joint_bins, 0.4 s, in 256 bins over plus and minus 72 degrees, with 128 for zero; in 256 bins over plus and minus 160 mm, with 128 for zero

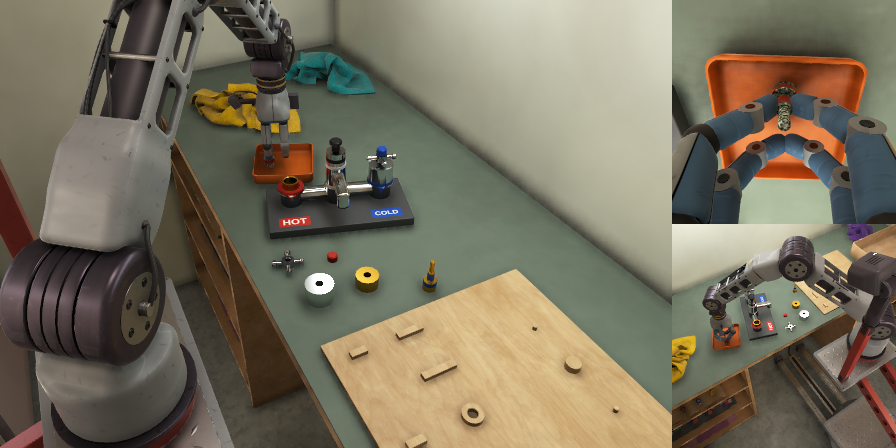R joints -51 47 84 0 49 -18, 689 504 44, -1 -1 -100, 35 94 -1, 6, tips 18 -10 146, 18 12 146, -18 5 145, -18 -4 145. Torso joints 393. Base. Camera 348 -484 690, 34 69 -64, 90 -44 -1

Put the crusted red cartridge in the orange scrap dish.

128 128 128 128 128 128 0 128 111 137 128 152 142 128 150 143 128 105 143 128 128 128 128
